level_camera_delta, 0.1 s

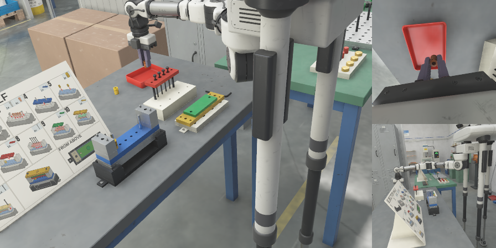R -224 617 1373, 0 100 0, 79 0 -61, 17. Base. Camera 698, -6 56 83, 99 10 0

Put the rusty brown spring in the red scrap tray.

R499507500500500500483 B500500500
